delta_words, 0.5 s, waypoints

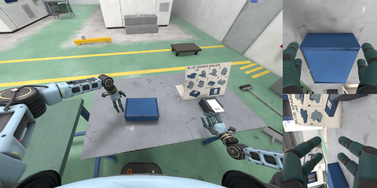R 438 579 291, -14 26 96, 4 97 -26, 30, tips 19 -23 131, 19 23 131, -19 23 131, -19 -23 131. L -143 571 395, 26 97 0, -1 0 100, 112, tips 19 66 131, 19 -66 131, -19 -66 131, -19 66 132. Base. Head 0 50. Camera 703, 0 77 64, 100 0 0

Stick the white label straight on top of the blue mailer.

R right 5 down 5 away 5 tipaway 0 open 1t500499500i500500500m500500500r500499500 L right 5 down 2 away 5 tipaway 0i500500500m500500500r500500500 B535467505
